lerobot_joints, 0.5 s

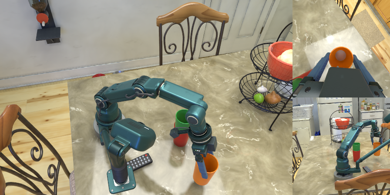R joints 46 45 45 2 70 -7, 292 -343 942, 27 -21 -94, -63 -77 0, 73. Camera -6 -641 1633, 18 68 -71, 97 -25 1
{"j1.pos": 45.6, "j2.pos": 45.1, "j3.pos": 45.3, "j4.pos": 2.4, "j5.pos": 69.7, "j6.pos": -6.6, "grip.pos": 91}

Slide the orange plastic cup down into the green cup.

{"j1.pos": 40.8, "j2.pos": 37.5, "j3.pos": 23.9, "j4.pos": 3.2, "j5.pos": 98.7, "j6.pos": -7.8, "grip.pos": 87}
